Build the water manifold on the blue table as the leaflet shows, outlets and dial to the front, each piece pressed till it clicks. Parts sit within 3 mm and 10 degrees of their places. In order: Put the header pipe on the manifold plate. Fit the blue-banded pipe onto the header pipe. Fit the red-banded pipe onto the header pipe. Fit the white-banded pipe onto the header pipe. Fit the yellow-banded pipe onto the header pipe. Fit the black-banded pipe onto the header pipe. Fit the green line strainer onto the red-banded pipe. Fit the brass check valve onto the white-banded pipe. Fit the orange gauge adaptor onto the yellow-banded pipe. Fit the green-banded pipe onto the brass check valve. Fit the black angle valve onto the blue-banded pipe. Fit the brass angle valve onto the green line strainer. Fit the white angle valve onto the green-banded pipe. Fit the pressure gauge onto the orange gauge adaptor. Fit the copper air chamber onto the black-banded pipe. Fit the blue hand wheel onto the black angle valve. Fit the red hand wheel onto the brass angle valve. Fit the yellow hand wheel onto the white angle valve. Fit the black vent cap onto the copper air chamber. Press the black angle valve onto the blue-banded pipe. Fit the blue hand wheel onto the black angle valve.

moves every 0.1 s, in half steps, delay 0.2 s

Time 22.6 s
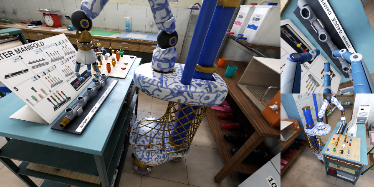C535 R441577393491599506519508402047t500467646i526516646m473515646e502463415

R476474606498532499500t500499500
R477474609499534497500e501496526
R476476606497534497500i501500500
R475478604496534499500
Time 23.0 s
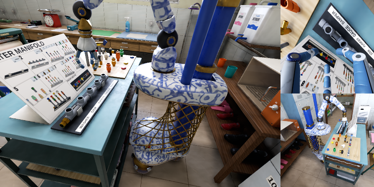C535 R436570417494600505495505400055t500464647i530518646m469518647e504460424

R474478607498536499500
R472478607499536497500
R467482603499534497500
R459486600498532499500
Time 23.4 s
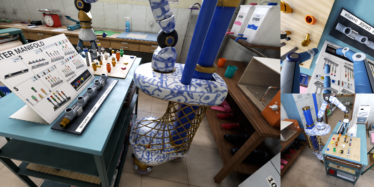C535 R430565440497600503469502405056t500464647i531518646m469518647e502460431

R451488599496532499500
R445494597496532499500
R442498589498528499500
R446500578500524500500
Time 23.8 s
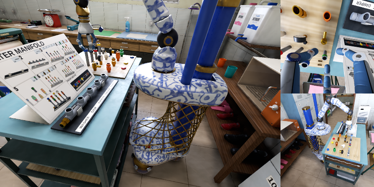C535 R421562462500600501447501415056t500464647i531518646m469518647e494465438

R453502566499518502500
R464504551499510502500
R476504538
R487502519
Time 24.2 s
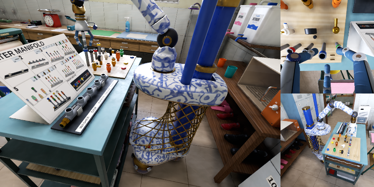C535 R410562478500600500434500425056t500464647i531518646m469518647e482476446

hold
hold
hold
R500500500
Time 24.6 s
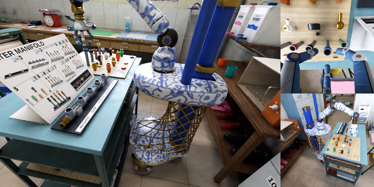C535 R408563482500600500434500425056t500464647i531518646m469518647e479480449

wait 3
R501514498t500503500i498499500m503498500
R501528498t500505500i496498500m505497500
R501532498t500505500
R501528498t500505500i496498500m505497500
